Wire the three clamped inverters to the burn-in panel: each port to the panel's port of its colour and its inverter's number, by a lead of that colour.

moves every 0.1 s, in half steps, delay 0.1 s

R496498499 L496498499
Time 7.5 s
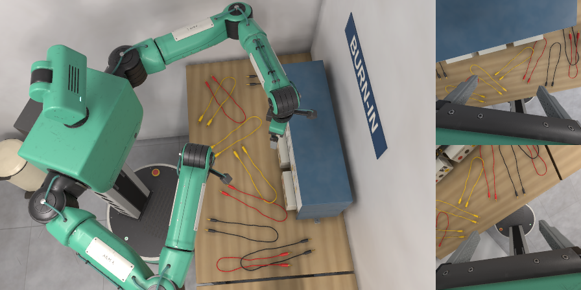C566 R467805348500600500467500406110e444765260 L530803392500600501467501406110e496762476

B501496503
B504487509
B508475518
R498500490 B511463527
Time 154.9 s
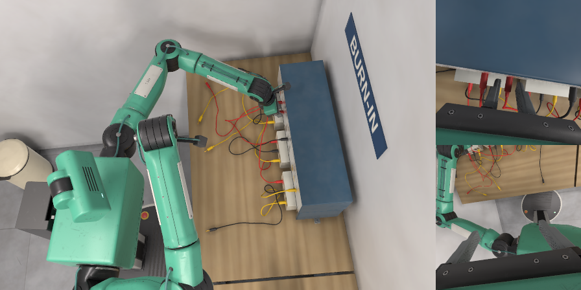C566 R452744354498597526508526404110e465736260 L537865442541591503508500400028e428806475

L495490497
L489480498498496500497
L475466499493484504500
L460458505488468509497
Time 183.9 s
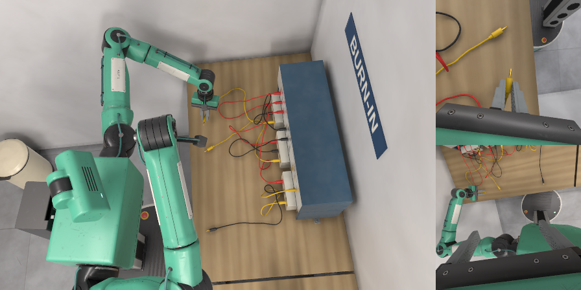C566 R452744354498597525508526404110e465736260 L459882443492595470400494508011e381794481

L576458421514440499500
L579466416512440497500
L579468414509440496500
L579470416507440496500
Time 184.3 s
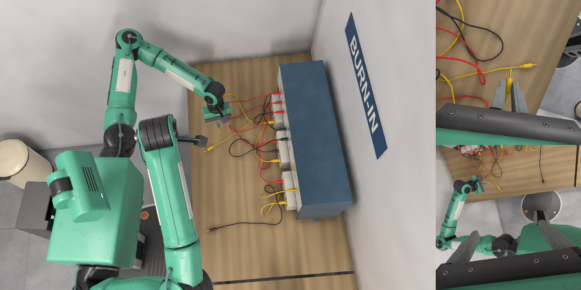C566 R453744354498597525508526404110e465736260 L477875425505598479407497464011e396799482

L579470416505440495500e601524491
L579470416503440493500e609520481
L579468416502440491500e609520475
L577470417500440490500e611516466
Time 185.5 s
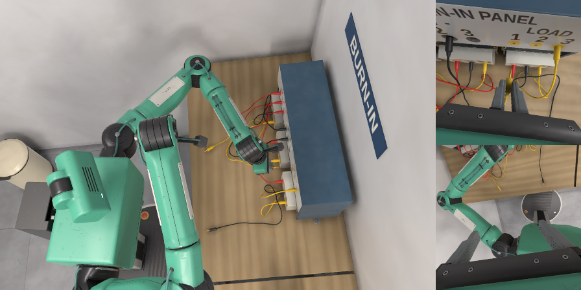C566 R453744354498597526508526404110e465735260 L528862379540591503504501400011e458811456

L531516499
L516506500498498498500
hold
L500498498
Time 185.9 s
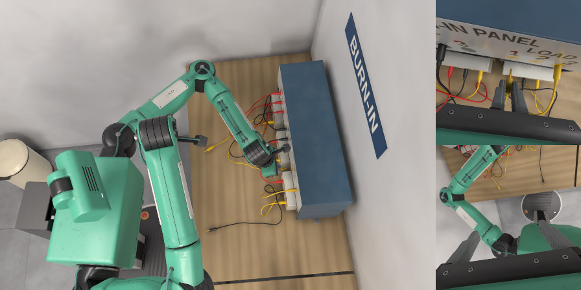C566 R453744354498597525508526404110e465735260 L533864379542591503508499400011e460812454

hold
hold
L510498500
L523496503502498500500
L525496502
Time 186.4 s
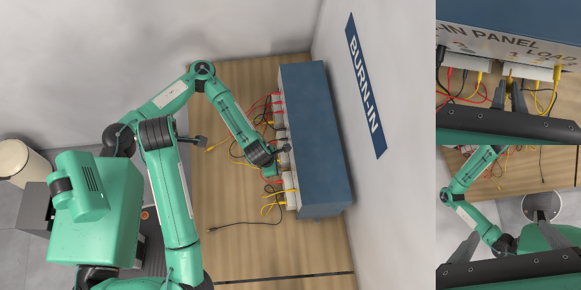C566 R453744354498597525508526404110e465735260 L535865379542591503508500400011e461812453

L518496500
L518498498
L520498499
L527498500
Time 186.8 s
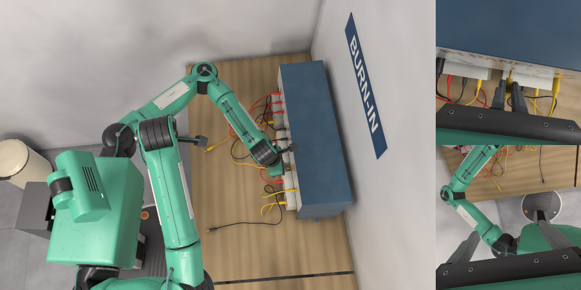C566 R452744354498597525508526404110e465735260 L540864379542591504508500400011e463812452

L533498501
L529498502500500498500
L521498501
L506498501e497494505
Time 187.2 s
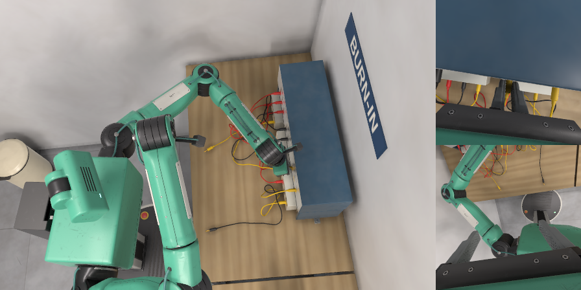C566 R452744354498597525508526404110e465736260 L543864380539592503508500400011e464813450

L496498499
hold
L495498497
hold
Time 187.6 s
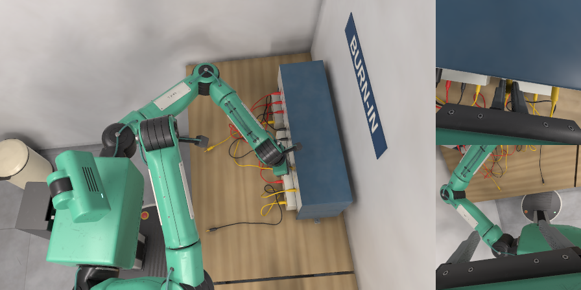C566 R453744354498597525508526404110e465736260 L543864380541591504508500400011e464812451

hold
L495498497500500500517
hold
L498496498
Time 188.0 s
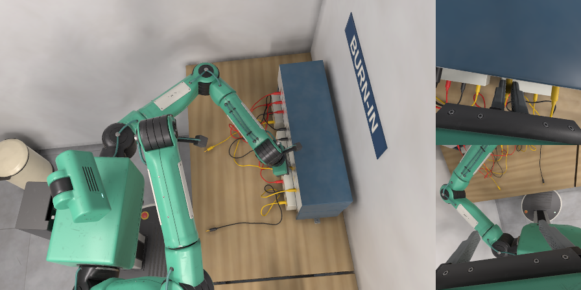C566 R453744354498597525508526404110e465736260 L543865380541591503508500400027e464812451

hold
L498496498
L493490497
L487480497502504500500
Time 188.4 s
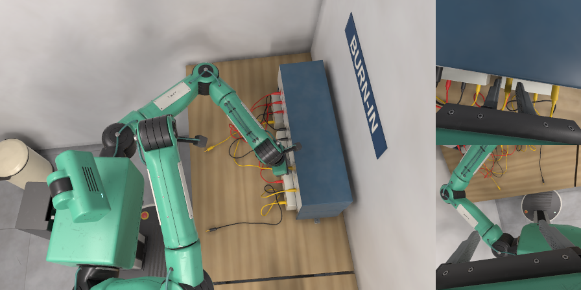C566 R453744354498597525508526404110e465736260 L543864380541591503508500400028e463812451

L466470495505518505497
L443466494511536512500
L419470496514556517500
L403478499517572523497
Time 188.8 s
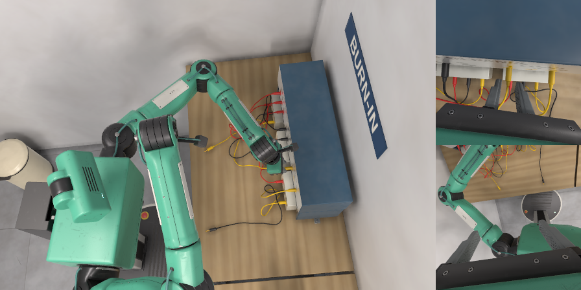C566 R453744354498597526508526404110e465736260 L534858379537593501489505401025e460808455

L398496513516578523500e461482536
L400512529511582522500e450486540
L405528544509584521500
L408538556504584520500
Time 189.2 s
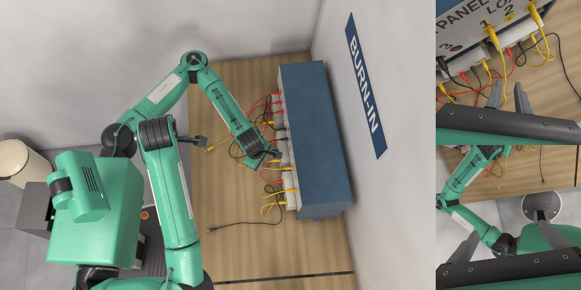C566 R453744354498597526508526404110e465736260 L513859383519598494434509425022e448805464

L409542560500584518500
L411542559496584517500
L411542559493584514500
L411542559489586513500
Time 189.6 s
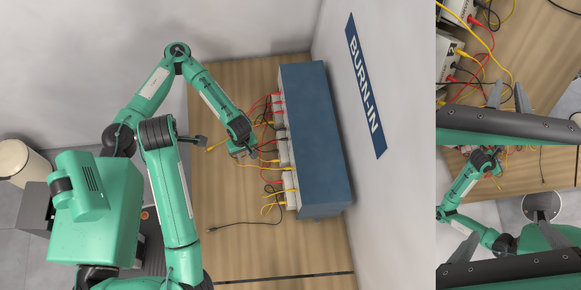C566 R453744354498597525508526404110e465736260 L493868396500599487402497479022e430806474

L411540559484584512500
L413542559480584511500
L415542558477582507500
L420544555473580506500
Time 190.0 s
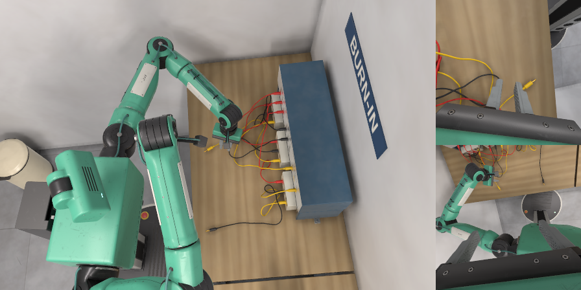C566 R452744354498597526508526404110e465736260 L475878410481596480410491542022e414805479

L436548543474568504500
L453550529478554503500
L474540514488532501500
L491528504496514499500
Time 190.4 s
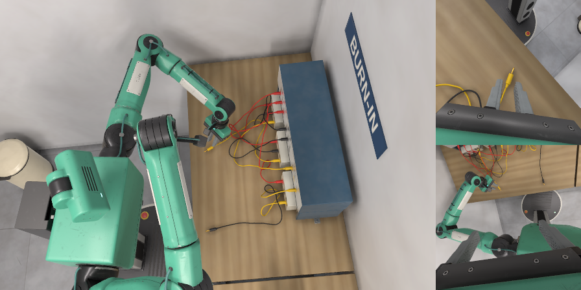C566 R452744354498597525508526404110e465736260 L462888418467591475438499578022e409805480

L496514499
hold
L500496498500500500500
L500496498
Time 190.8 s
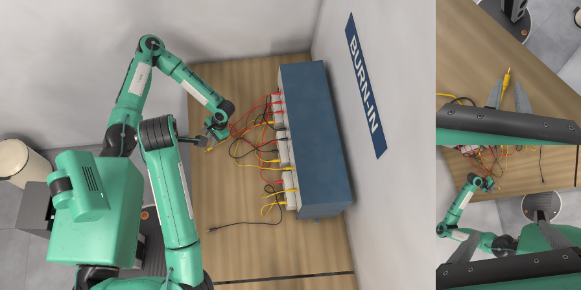C566 R453744354498597526508526404110e465736260 L462891419466591475440500580022e409805480

L498500498
L494510493500506500500
L493524489500514500500e526504496
L493538489500514500500e529510493
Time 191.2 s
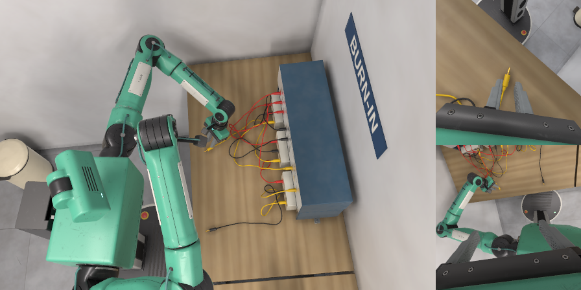C566 R452744354498597525508526404110e465736260 L461893418465591476443500582022e412806480

L496542493500510500500
L495534497
L498518498502502500478
L496506499502500500500
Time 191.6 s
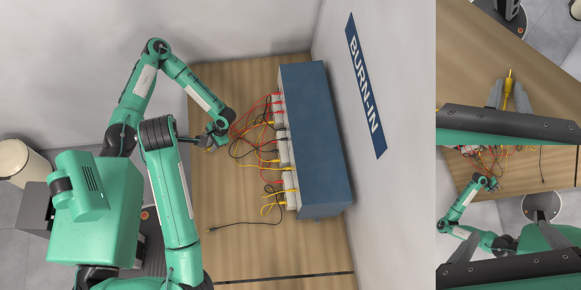C566 R453744354498597525508526404110e465736260 L461901417463590478449500586020e416808479

hold
L498500498
L498498498
L498492498
L501480496502496500500
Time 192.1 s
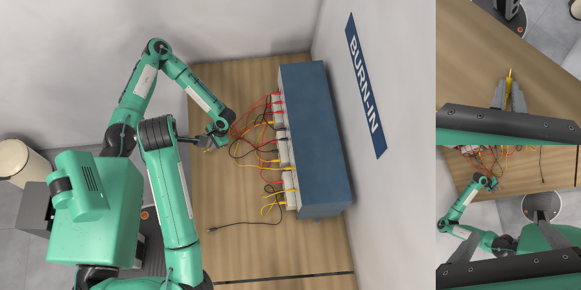C566 R453744354498597525508526404110e465736260 L460901417463591478449500586011e415808479

L510460490508484498500
L520444481516468496500
L534434470523446495500
L546430461527430492500
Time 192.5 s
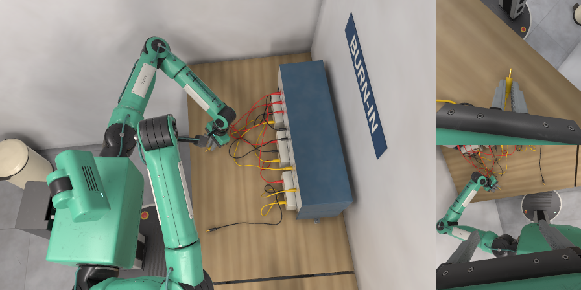C566 R453744354498597525508526404110e465736259 L464892414469593480434494575011e414806479

L557434454526424490500
L562442449523420491500
L569452443520418489500e562502482
L574460438516418488500
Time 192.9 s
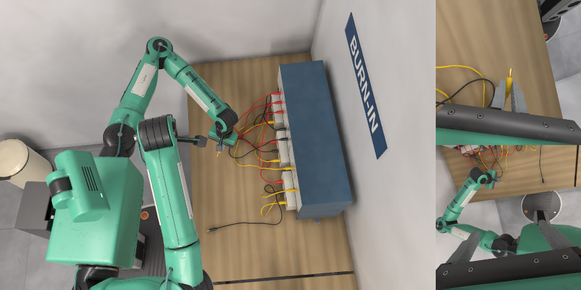C566 R453744354498597525508526404110e465736260 L477879404487598485404490525011e423806477

L578464437511416485500
L576466438509416484500
L576464438505416485500
L576464438500416484500
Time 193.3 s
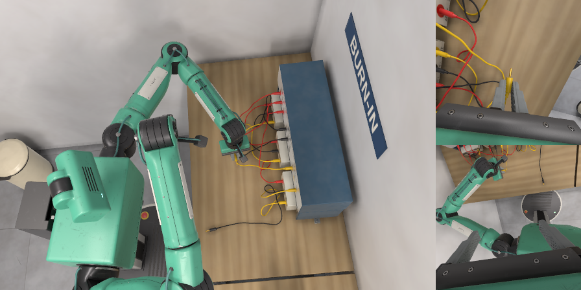C566 R453744354498597525508526404110e465736260 L494872391505599491407501463011e440808469

L576464438498416480500e574504454
L575464440495418479500e573498451
L576464438489418478500
L576468440485420479500
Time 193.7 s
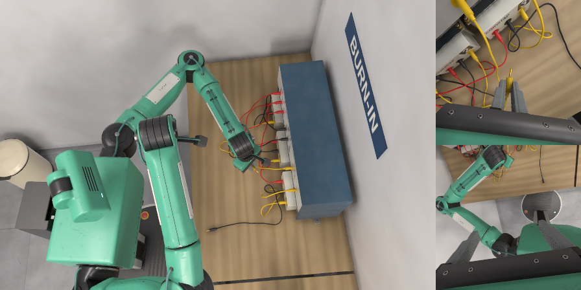C566 R453744354498597525508526404110e465736260 L512864378524597498447511416011e456809459

L574478448483426477500
L568492458483434479500
L560508474486452483500
L549520491491470488500
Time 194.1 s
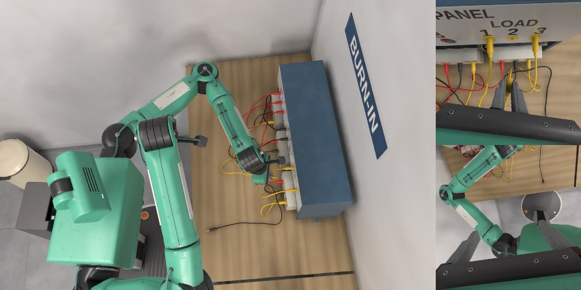C566 R453744354498597525508526404110e465736260 L528861368538592502498503400011e466813448

L534516498494484493500
L518508500
L506502501
hold
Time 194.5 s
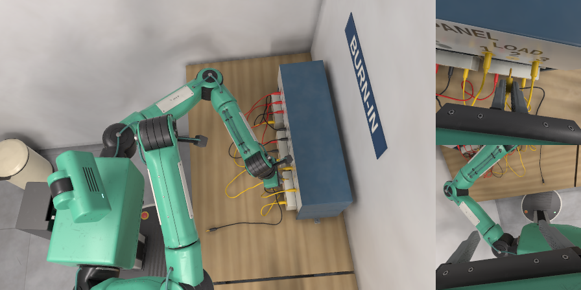C566 R453744354498597525508526404110e465736260 L535864368542591503508500400011e467815447

hold
L508496498500500502500
L518496498501500504500e511494487
L518498500e510492490
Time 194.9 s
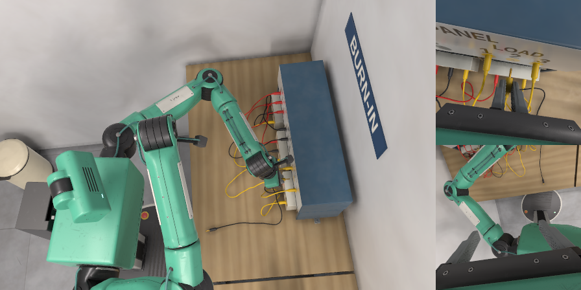C566 R452744354498597525508526404110e465736260 L537864368541591503508500400011e468814446

L516498500
L516498500
L520496499
L527498500
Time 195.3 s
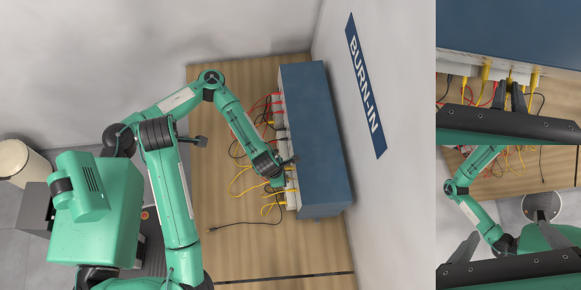C566 R453744354498597526508526404110e465736260 L541864368540592503508500400011e469814444

L535498500
L529498500
L521496501
L506496501
